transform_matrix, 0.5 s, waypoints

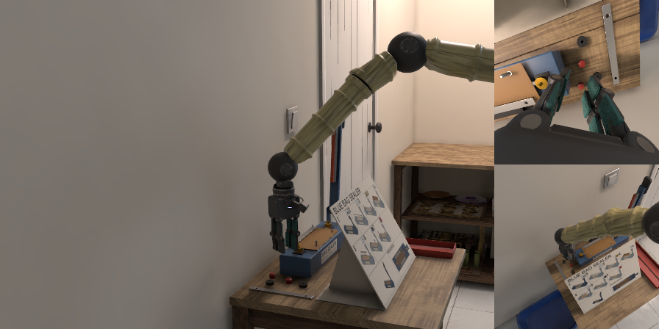R 862 -551 113, -1 -1 -100, 97 24 -1, 33. Base. Camera 1432 1054 691, -27 -94 -19, -96 28 -3
matrix: -0.241 0.970 -0.010 0.862 0.970 0.241 -0.007 -0.551 -0.004 -0.011 -1.000 0.113; gripper: 0.033
base: 0.000 0.000 0.000

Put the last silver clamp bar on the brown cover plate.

matrix: -0.744 0.668 -0.004 0.913 0.668 0.744 -0.003 -0.461 0.001 -0.004 -1.000 0.041
